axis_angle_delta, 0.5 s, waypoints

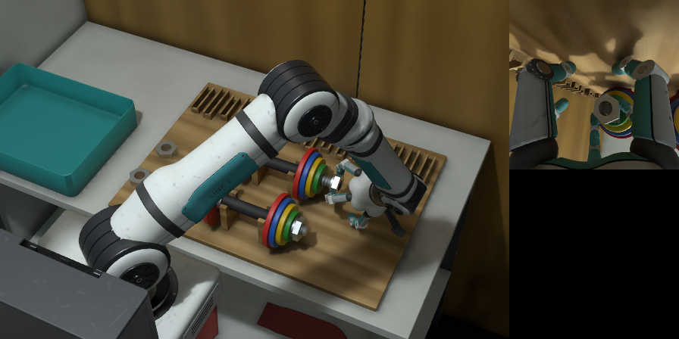R 614 -186 69, 46 54 -71, -29 84 45, 91, tips 0 -56 147, 53 -17 146, 28 43 146, -29 43 147, -53 -17 146. Base. Camera -482 -537 1354, 60 33 -73, 45 -89 -3

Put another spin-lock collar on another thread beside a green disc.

position: -0.1 -0.5 0.2; rotation: 0.31 -0.83 0.47 0.8; gripper: 9.8; thumb: 0.0 -0.3 0.0; index: 0.3 -0.1 0.0; middle: -0.9 0.9 -0.2; ring: 1.0 0.8 -0.3; little: -0.3 -0.1 0.0
base: 0.0 0.0 0.0
